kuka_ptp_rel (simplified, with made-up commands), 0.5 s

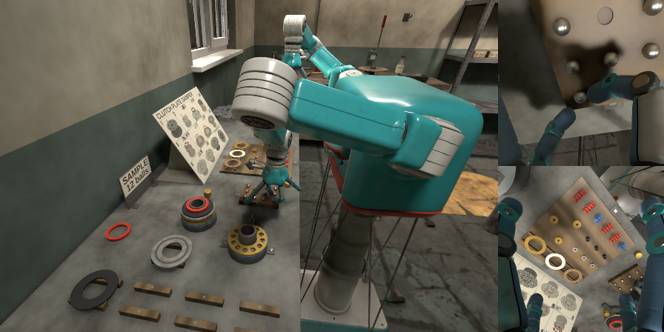R joints 91 87 -45 130 128 -106 -18, 280 -292 1152, 0 0 -100, 0 100 0, 126, tips 0 -72 123, 71 0 123, 0 71 123, -71 0 123. L joints 108 36 -110 124 -89 53 44, 312 90 879, 0 0 -100, 50 -87 0, 20, tips 0 17 111, 96 0 109, 0 -16 111, -96 0 109. Torso joints 430. Camera 318 713 1366, 11 -85 -51, -99 -13 1

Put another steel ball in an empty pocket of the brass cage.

L: PTP_REL {A1 -1.32, A2 -0.87, A3 -0.88, A4 -0.79, A5 -1.79, A6 -0.58, A7 0.58}
L: GRIP(6.8)
L: SET_thumb({thumb_x 0.0, thumb_y -6.8, thumb_z -0.7})
L: SET_middle({middle_x 0.0, middle_y 7.3, middle_z -0.1})
